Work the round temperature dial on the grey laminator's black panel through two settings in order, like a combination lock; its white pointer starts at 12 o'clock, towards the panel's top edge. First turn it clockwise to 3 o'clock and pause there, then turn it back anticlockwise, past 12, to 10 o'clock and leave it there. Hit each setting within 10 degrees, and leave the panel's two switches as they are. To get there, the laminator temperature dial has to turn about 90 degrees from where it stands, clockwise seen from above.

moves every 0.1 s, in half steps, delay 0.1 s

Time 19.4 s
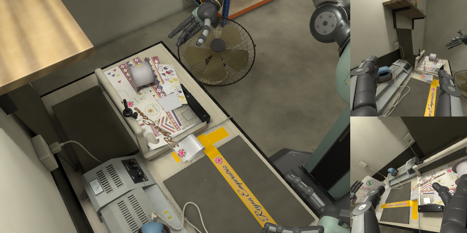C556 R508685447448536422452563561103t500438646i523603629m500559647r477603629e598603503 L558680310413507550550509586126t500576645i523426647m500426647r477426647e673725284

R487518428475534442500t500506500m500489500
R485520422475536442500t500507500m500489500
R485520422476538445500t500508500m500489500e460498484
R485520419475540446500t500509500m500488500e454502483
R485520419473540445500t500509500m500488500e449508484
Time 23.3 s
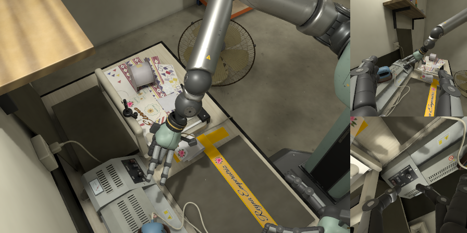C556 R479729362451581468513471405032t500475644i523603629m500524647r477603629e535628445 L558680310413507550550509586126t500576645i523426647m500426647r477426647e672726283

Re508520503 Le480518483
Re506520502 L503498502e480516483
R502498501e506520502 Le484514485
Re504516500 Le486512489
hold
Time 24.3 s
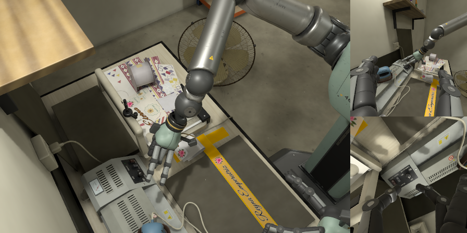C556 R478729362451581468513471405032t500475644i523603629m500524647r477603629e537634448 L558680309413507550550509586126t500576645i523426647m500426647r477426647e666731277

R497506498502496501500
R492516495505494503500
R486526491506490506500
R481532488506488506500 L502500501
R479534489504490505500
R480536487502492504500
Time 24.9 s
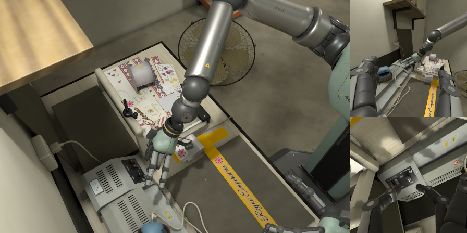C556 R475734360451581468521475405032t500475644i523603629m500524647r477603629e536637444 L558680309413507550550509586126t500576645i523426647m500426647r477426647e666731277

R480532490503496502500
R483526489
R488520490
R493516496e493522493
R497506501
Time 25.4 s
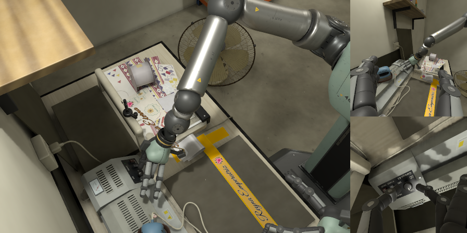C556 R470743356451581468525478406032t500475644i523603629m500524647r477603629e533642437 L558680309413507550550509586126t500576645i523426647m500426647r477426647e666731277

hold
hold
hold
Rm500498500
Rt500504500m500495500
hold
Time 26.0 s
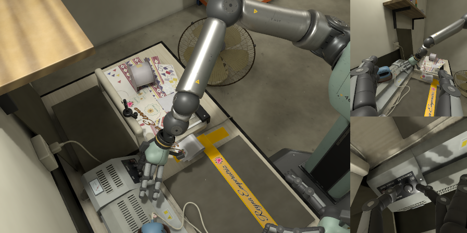C556 R469744356451581468525478406031t500475644i523603629m500523647r477603629e533644437 L558680309413507550550509586126t500576645i523426647m500426647r477426647e666731277

Rm500495500
Rt500504500m500495500
Rm500495500
Rt500504501m500495500
Rt500499501m500499500
Rt500509497i500498502m500485494r500497503
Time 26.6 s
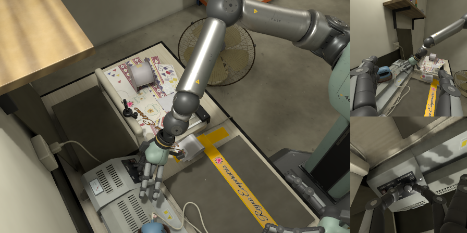C556 R469744356451581468525478406019t500480645i523603629m500516647r477603629e533644437 L558680309413507550550509586126t500576645i523426647m500426647r477426647e666731277

Rt500519492i500495504m500471485r500494505
R502500501498502499500t500526487i500494505m500462476r500494505
R502498501492512495500i500494505m500463477r500494505
R502498501485524490500t500525488i500494505m500462477r500494505
R502498501472544485500i500494505r500494505
R502498501462562478500i500493505r500493505e495520508
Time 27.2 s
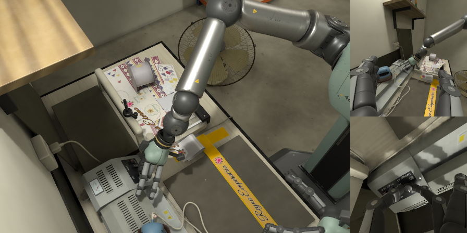C556 R469744356451581468515471405015t500482644i523596635m500514646r477596635e532645438 L558680310413507550550509586126t500576645i523426647m500426647r477426647e666731277

R502500501458568473500e497510501
R502500501456568472500e499502497
R502500501454570471500i500497502r500498501e499502497
R503500499454572471500i500497502r500497502e500502496
R503498499457570475500e499504494
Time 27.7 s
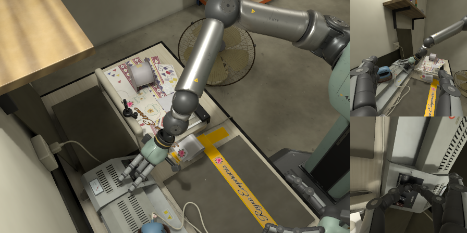C556 R469744356451581468449443435015t500482644i523589640m500514646r477588640e532647440 L558680310413507550550509586126t500576645i523426647m500426647r477426647e666731277

R503498499458564476500e498504496
R503500499466552479500
R503498499478534486500i500501499r500501500e499504494
R503498499490518494500 L502498501
Ri500500499r500502499
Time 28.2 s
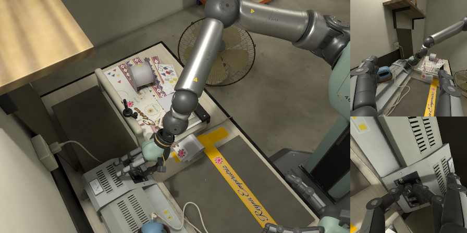C556 R469744356451581468417446490015t500482644i523586642m500514646r477587642e532647440 L558680310413507550550509586126t500576645i523426647m500426647r477426647e666731277

Ri500497501
Ri500496502
Ri500494503
hold
hold
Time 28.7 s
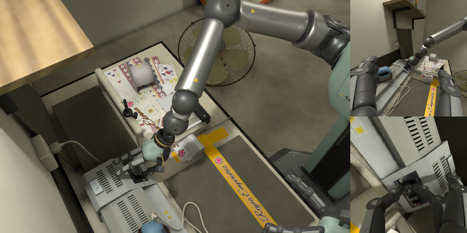C556 R469744356451581468416447493015t500482644i523583643m500514646r477588641e532647440 L558680310413507550550509586126t500576645i523426647m500426647r477426647e666731277

Ri500497501
hold
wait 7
R504498498501498503500
R504498498506488506500
R503498499514476509500
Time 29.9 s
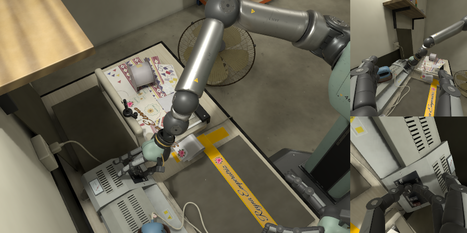C556 R469744356451581468416446492015t500482644i523578645m500515646r477588640e532647440 L558680310413507550550509586126t500576645i523426647m500426647r477426647e666731277

R503498499524462515500e499504494
R504498498532448520500
R503498499541434526500
R503498499547424530500e503488483
R503498499551418532500e501498491
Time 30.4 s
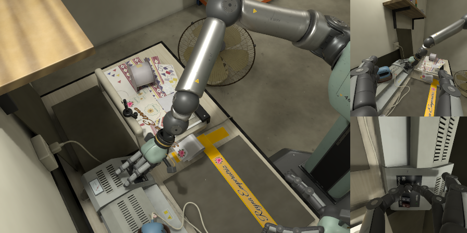C556 R469744356451581468443442441015t500482644i523578645m500514646r477588640e532644438 L558680310413507550550509586126t500576645i523426647m500426647r477426647e666731277

R503500499549418531500e499504494
R503498499551418532500e499504494
R503498499551420532500e499504494
R502500501551420532500e499504494
R502498501551418532500e498506496
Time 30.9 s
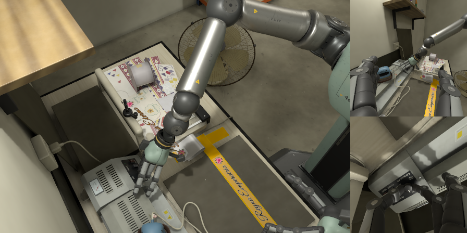C556 R469744356451581468521475405015t500482644i523578645m500514646r477588640e533644437 L558680310413507550550509586126t500576645i523426647m500426647r477426647e666731277

R500498500551418532500e498506496
R500498500549420531500e499502494
R500498500544430528500e499504494
R500498500537442524500e500502496
R500498500525458516500
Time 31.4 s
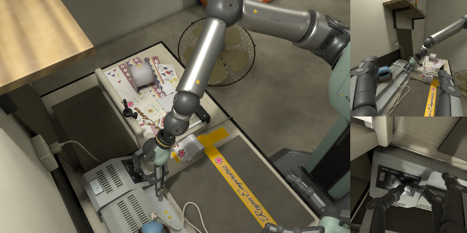C556 R469744356451581468579526444015t500482644i523578645m500514646r477588640e533644437 L558680310413507550550509586126t500576645i523426647m500426647r477426647e666731277

R500498500517470511500e499502497
R500498500508484505500
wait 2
Rt500519492m500470485
Rt500507498m500489496
Rt500499500m500500501
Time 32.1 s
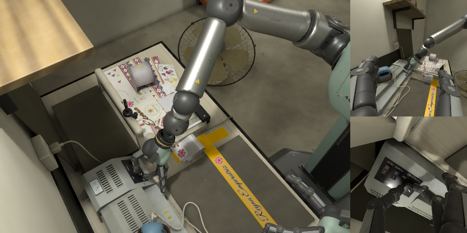C556 R469744356451581467585537463017t500481644i523578645m500516647r477588640e533644437 L558680310413507550550509586126t500576645i523426647m500426647r477426647e666731277

R500498500m500500499
Rt500499500m500500499
Rm500500499
Rt500497500m500502500
Rt500492500i500508496m500508500r500505497
Rt500489500i500514492m500510500r500507495
Rt500493500i500514492m500507500
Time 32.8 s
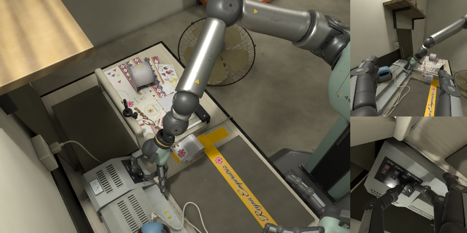C556 R469744356451581467585536463028t500476644i523581643m500521647r477590639e533644437 L558680310413507550550509586126t500576645i523426647m500426647r477426647e666731277

Rt500498500i500513492m500503500r500509493
Ri500510493r500508494
R503496502i500509494r500507494
R507488504i500507495
R514478509501500503500
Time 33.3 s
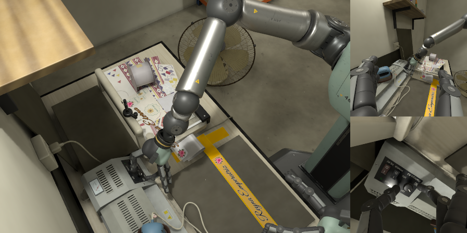C556 R470744356451581467585536463037t500472644i523600632m500526647r477600632e533644438 L558680310413507550550509586126t500576645i523426647m500426647r477426647e666731277

R525464516500500504500r500502498
R535450522497500505500
R546440529495502511500i500502498
R551436532493504519500i500502498r500503497
R550440529492504521500r500503497
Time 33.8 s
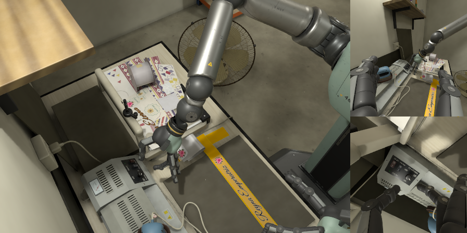C556 R478731361445576466582542461036t500472644i523601631m500526647r477600631e536636447 L558680310414507550550509586126t500576645i523426647m500426647r477426647e666731277

R548446526492502521500
R535460520492502516500
R523474512494502513500
R511488505
R506496502e498506503
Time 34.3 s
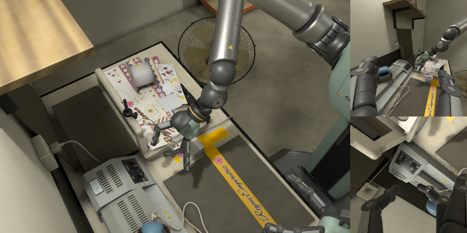C556 R487720367433564462574551456036t500472644i523601631m500526647r477600631e541631458 L558680310414507550550509586126t500576645i523426647m500426647r477426647e666731277

R502498501
hold
hold
hold
hold
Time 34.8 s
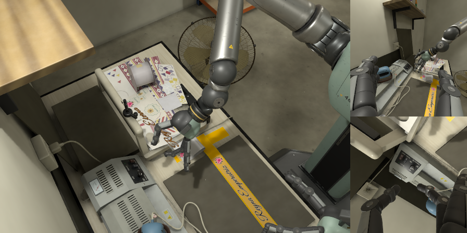C556 R487720367433564462574551456036t500472644i523601631m500526647r477600631e541632459 L558680310413507550550509586126t500576645i523426647m500426647r477426647e666731277

hold
hold
hold
hold
hold
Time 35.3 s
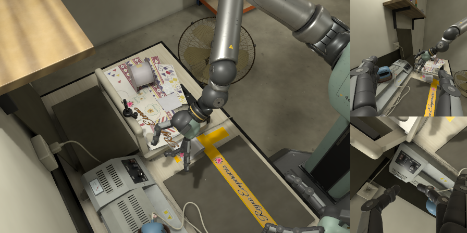C556 R487720367433564462574551456036t500472644i523601631m500526647r477600631e541632459 L558680310413507550550509586126t500576645i523426647m500426647r477426647e666731277

done
